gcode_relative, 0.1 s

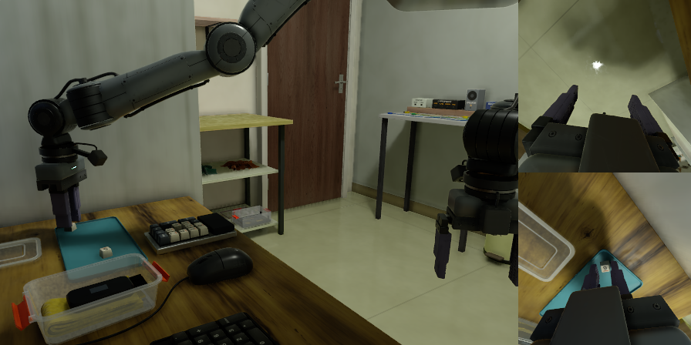R 282 -764 30, 0 0 -100, -99 -16 0, 24. L 321 -10 20, 0 0 -100, 0 -100 0, 94. Base. Camera 910 -208 308, -94 -23 -24, -23 97 -1

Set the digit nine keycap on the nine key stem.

T1 G91 G1 X-0.1 Y0.5 Z-1.9 A0.0 B0.0 C0.0 S13.0
